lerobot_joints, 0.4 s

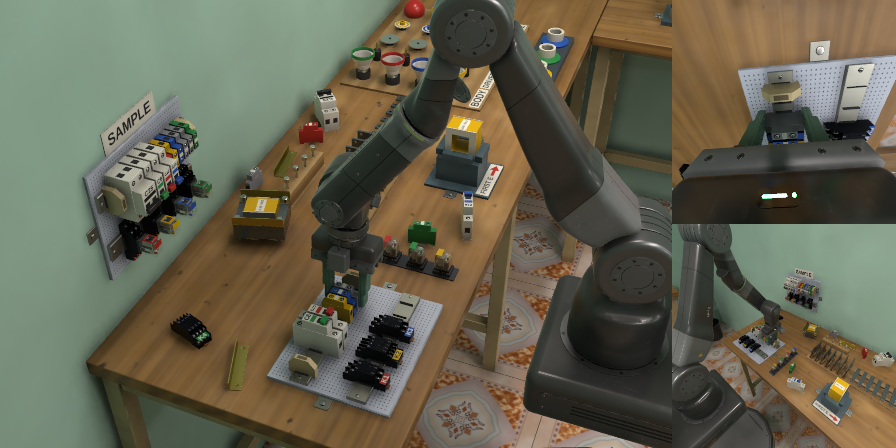R joints -12 43 99 10 38 -84, 497 52 33, 0 10 -99, -100 2 0, 51. Torso joints 464. Base. Camera 62 1037 1058, 32 -71 -63, -92 -39 -3
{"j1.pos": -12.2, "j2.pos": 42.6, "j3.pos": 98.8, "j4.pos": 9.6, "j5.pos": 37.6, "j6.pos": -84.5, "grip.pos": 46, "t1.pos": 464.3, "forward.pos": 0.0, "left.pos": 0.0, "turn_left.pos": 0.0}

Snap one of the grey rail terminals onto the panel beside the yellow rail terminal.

{"j1.pos": -11.9, "j2.pos": 42.6, "j3.pos": 98.5, "j4.pos": 10.2, "j5.pos": 38.2, "j6.pos": -85.2, "grip.pos": 60, "t1.pos": 465.1, "forward.pos": -0.1, "left.pos": 0.0, "turn_left.pos": 0.0}
